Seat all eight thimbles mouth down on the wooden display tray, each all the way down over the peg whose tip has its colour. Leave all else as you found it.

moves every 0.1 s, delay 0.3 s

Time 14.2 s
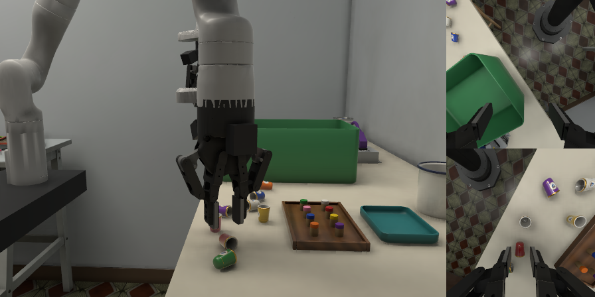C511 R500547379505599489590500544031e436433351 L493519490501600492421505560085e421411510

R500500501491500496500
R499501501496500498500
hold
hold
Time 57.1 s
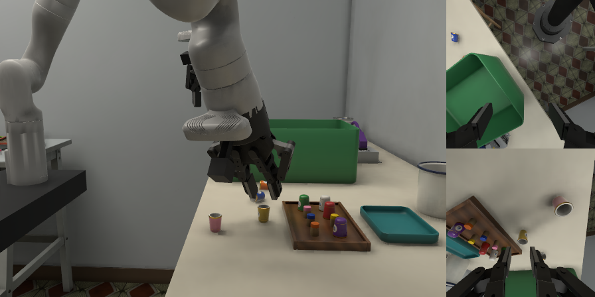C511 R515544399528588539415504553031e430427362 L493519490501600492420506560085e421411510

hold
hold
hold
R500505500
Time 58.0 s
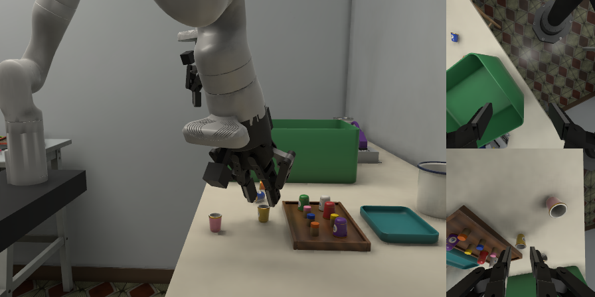C511 R514548398526588539417500556031e432430361 L493519490501600492420506560085e421411510

R500505500
R500502500
R500500500
hold
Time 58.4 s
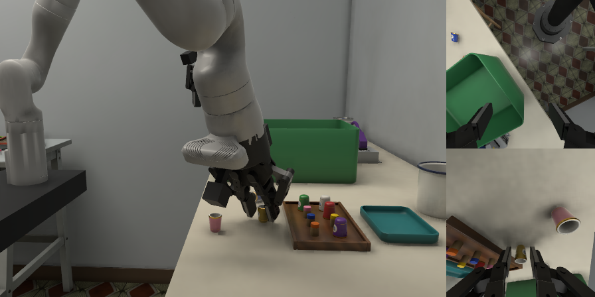C511 R514554398526588540417500555031e434432360 L493519490501600492421506560085e421411510

R500500500500500500494
hold
hold
hold
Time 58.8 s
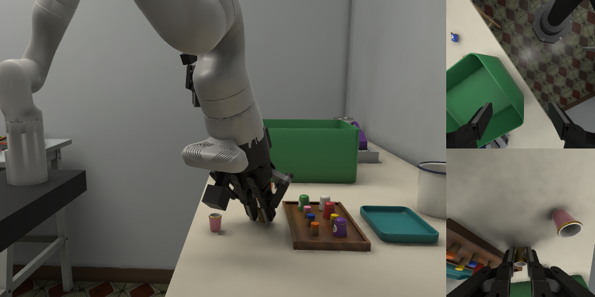C511 R514553398526588540417500555018e434432360 L493519490501600492420506560085e421411510

R500496500
R499491499498499500500
R496486495488496499500
R492486491477493498500
R490490489472492498500
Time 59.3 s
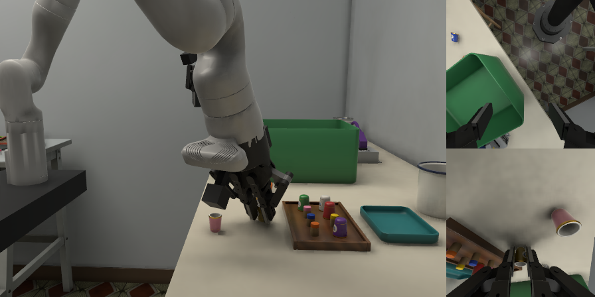C511 R514552398526588539416501555018e433431360 L493519490501600492420506560085e421411510

R490496487470492499500
R490500486467491501500
R489500486465489503500
R489501484463489506500
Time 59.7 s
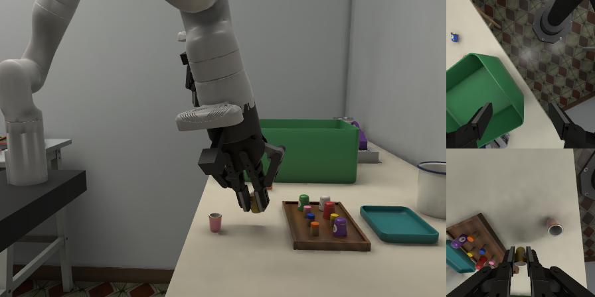C511 R510548392526597502410523537018e424428382 L493519490501600492420505560085e421411510

R488501483461490509500
R488501484462490511500
R489501485465492512500
R490504484468494513500
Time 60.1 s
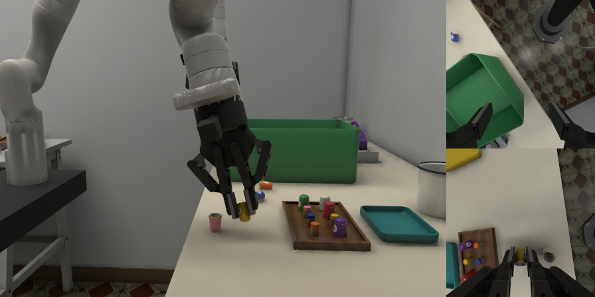C511 R505548386520590460404527511018e419441408 L493519490501600492420505560085e421411510

R490510485470495514500
R491514487474496513500
R495514492485498507500
R499511497495500502513
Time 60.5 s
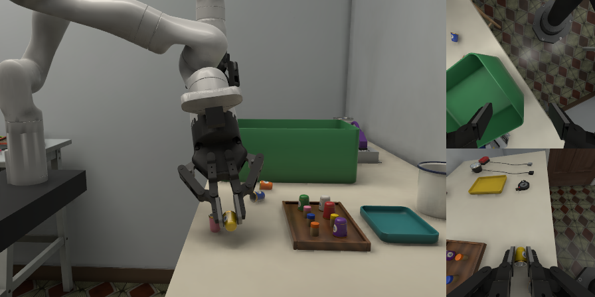C511 R501549380512564424401508491018e422464423 L493519490501600492420506560085e421411510

R500506500
hold
hold
hold
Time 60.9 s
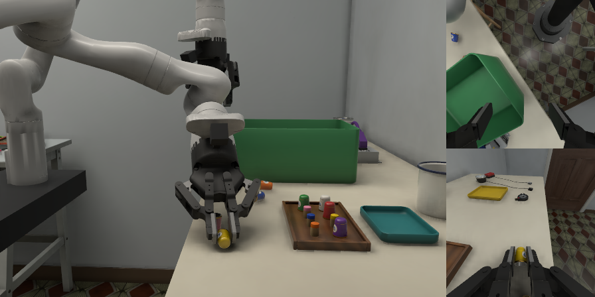C511 R499553378509554416401500489018e424476426 L493519490501600492420506560085e421411510

hold
hold
hold
hold
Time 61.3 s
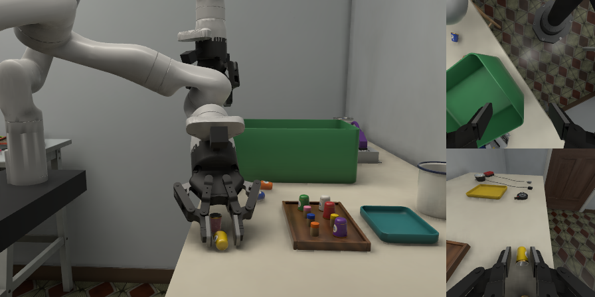C511 R499554378509554416401500489031e424476426 L493519490501600492420506560085e421411510

hold
R500495500
R500490500503500500500
R500486499514500502500
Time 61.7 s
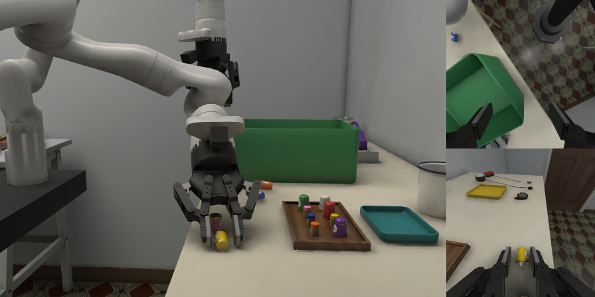C511 R499554378509554416401500489031e424476426 L493519490501600492420506560085e421411510

R500485497527500503500
R501488494536500503500
R500496497540500504500
R500498498539500504500
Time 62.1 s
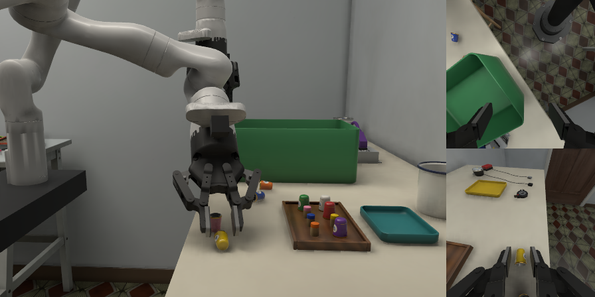C511 R499548376507576435401500489031e424459418 L493519490501600492421506560085e421411510

R501497498537500504500
R500498497535500504500
R500499496534501504500
R501500497533501503500
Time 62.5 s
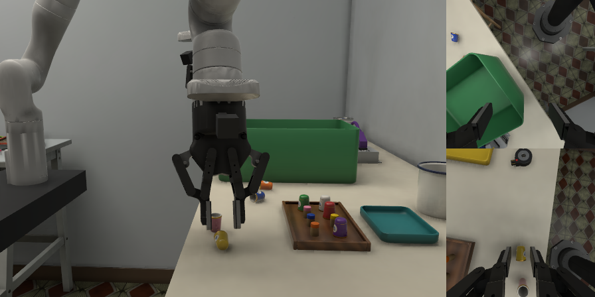C511 R499547376502598479401500489031e428434387 L493519490501600492420506560085e421411511

R501501497530500503500
R501501497525500502500
R501501498518500502500
R500501499511500501500
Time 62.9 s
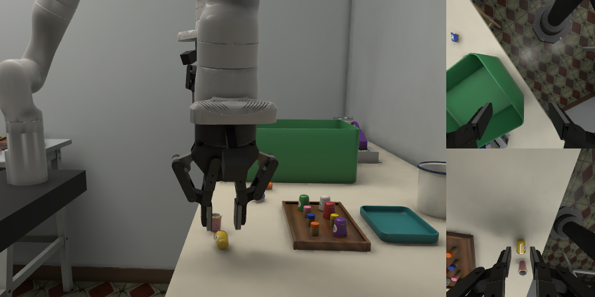C511 R499547374497597526401500489031e434431357 L493519490501600492421506560085e420411510

R500501500506500501500
hold
R500501500
hold
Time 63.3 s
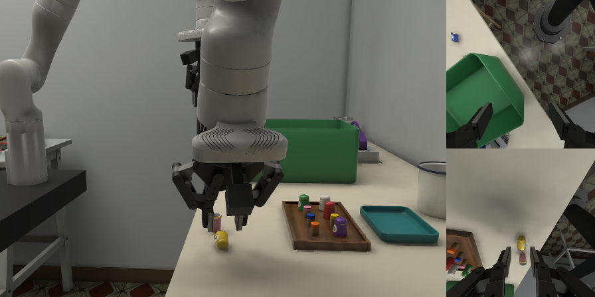C511 R500547374495590543401500489031e436434345 L493519490501600492421506560085e421411510

hold
R499504500
R498509501
R498512501
R499511501
